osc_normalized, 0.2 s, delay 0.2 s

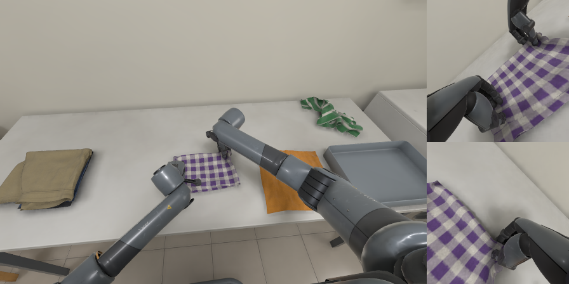R 623 -115 828, -40 -4 -92, 91 9 -40, 0, tips 18 41 122, 24 57 125, 6 58 124, -13 51 121. L 524 76 821, 1 2 -100, -100 3 -1, 18, tips 17 -32 123, 25 -65 124, 6 -68 124, -14 -63 121. Base. Head -7 49. Camera 128 -9 1488, 66 -8 -75, -12 -99 0

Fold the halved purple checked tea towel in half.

[0.000, 0.000, 0.000, 0.000, 0.000, 0.000, 1.00, 0.000, 0.000, 0.000, 0.000, 0.000, 0.000, 0.000, 0.000, 0.000, 0.000, 0.000, 0.000, 0.000, 0.000, 0.000, 0.000, 0.000, 0.000, 0.57, 0.000, 0.000, 0.000, 0.000, 0.000, 0.000, 0.000, 0.010, -0.001, 0.001, -0.013, 0.000, 0.000, 0.000, 0.000, 0.000, 0.000]
